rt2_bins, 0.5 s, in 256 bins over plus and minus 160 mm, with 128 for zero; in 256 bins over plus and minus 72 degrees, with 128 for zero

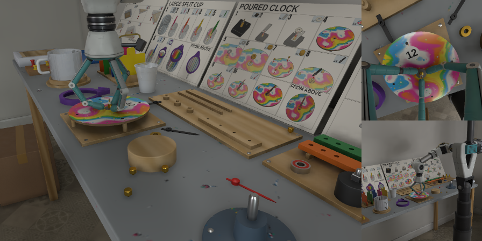R 420 119 12, 0 0 -100, -83 -56 0, 23, tips 0 -18 166, 15 9 167, -16 9 167. Camera 179 -519 284, 53 75 -39, 82 -58 0

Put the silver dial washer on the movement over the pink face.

0 128 128 150 131 120 138 203 128 124 129 132 130 129 125 130 129
